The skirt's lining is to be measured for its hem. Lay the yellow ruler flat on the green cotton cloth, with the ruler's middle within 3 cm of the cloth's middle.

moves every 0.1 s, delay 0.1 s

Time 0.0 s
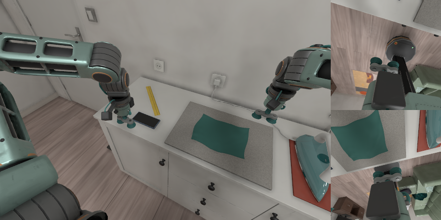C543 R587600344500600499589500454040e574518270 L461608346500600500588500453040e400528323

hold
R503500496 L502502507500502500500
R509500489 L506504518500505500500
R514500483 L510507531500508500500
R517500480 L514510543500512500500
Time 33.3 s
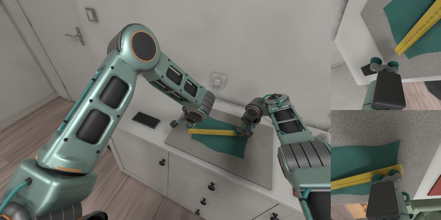C543 R594651366504600508598498480040e578580291 L527637375500586552522550416040e481534334

R500504501506500510500 L511500499493484495500
R499505501506499512500 L510501499493484495500
R499506502506499513500 L509501499493483495500
R499506502506499512500 L510501499493483495500
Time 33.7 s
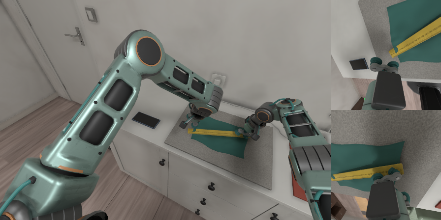C543 R593653366484597517597519482040e584581289 L531637375495591542546539420040e483537334

R500505502505499510500 L511501499494483496500
R500503501503499505500 L510502499494483496500
L510503499493483495500
L509504500493484495500
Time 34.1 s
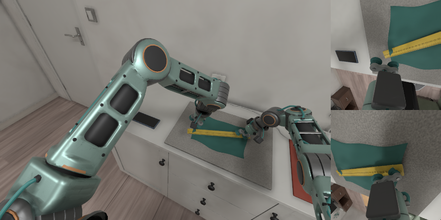C543 R593654367472593523594532485040e589585286 L536637374491595530568528432040e486542335

L508506500493484495500
L508506499493484495500
L508507499494483495500e500517506
L507508499494483495500
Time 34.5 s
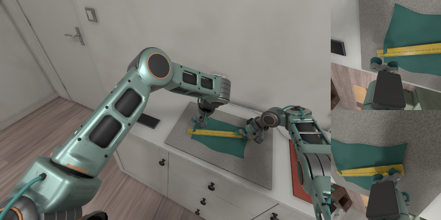C543 R593654367472593523594532485040e590585286 L540640374492598518584516449040e488547336

L505509500493483495500
L504510500493484495500
L503510500493484495500
L502509501494485496500
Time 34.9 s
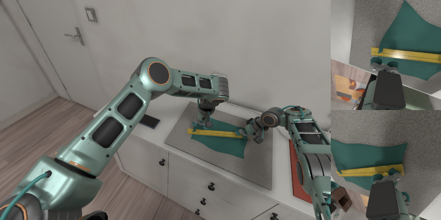C543 R593654367472593523594532485040e590585286 L542644374496600507596505471040e489555338

L501508500495487496500
L500505500497493497500
L499502501499498499500
L500500500
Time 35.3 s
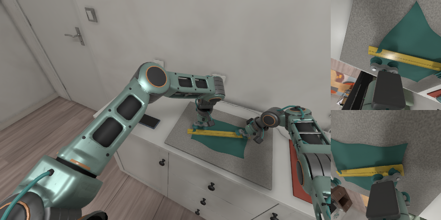C543 R593654366472593522594532485040e590585286 L542646374500600500599500486040e487559340

hold
hold
R500501501
R500502503500497500500 L501500497500497500500
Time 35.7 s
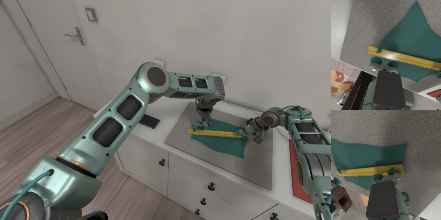C543 R593654367472593522594532485040e590585286 L542646374500600500599500486040e487559340

R502501505500495500500 L501500494500494500500
R504500507500492500500 L501500492500492500500
R503500509501490499500 L501501491500491500500
R502501509501491499500 L501501492500491500500
